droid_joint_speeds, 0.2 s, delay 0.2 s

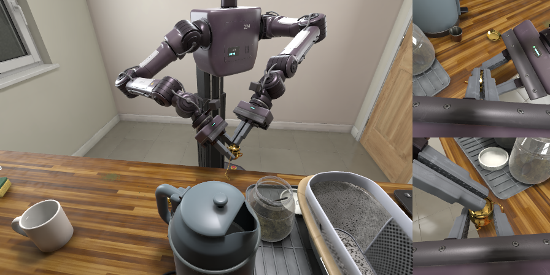R joints -22 56 22 118 -50 -11 61, 506 -322 83, 70 37 -62, 47 -88 0, 35. L joints 95 -8 -109 69 -20 8 98, 508 -316 128, 14 -78 -62, -98 -17 0, 4. Torso joints 775. Camera 922 -678 495, -71 44 -54, 54 84 -3

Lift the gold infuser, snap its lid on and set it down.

[0.00, 0.00, 0.00, 0.00, 0.00, 0.00, 0.00, 1.00, -0.04, 0.00, -0.02, -0.01, 0.02, -0.01, -0.03, 1.00, 0.000]
